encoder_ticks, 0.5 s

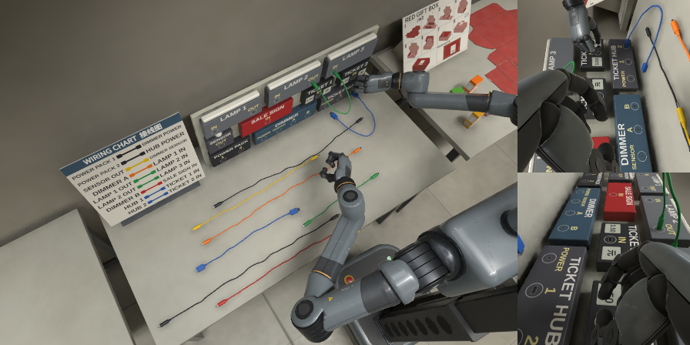R joints 60 57 -82 81 30 11 -7, 746 -129 148, 81 14 -57, -1 97 23, 2, tips 17 33 108, 25 60 109, 6 44 75, -13 40 67. L joints -3 69 -37 139 -19 -40 21, 492 175 166, 74 26 -62, -48 85 -22, 14, tips 18 -25 107, 26 -68 109, 6 -44 75, -13 -40 66. Torso joints 642. Base. Camera 95 638 1279, 38 -19 -90, -45 -89 0
2736,2695,1116,2973,2386,2173,1971,2,17,33,108,25,60,109,6,44,75,-13,40,67,2018,2834,1623,3630,1828,1593,2289,14,18,-25,107,26,-68,109,6,-44,75,-13,-40,66,642,0,0,2048

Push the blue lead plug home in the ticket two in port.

2679,2675,1175,3010,2368,2126,1936,16,17,23,109,26,68,109,6,44,75,-13,40,67,2018,2834,1623,3629,1828,1594,2289,14,18,-25,107,26,-68,109,6,-44,74,-13,-41,66,642,0,0,2048
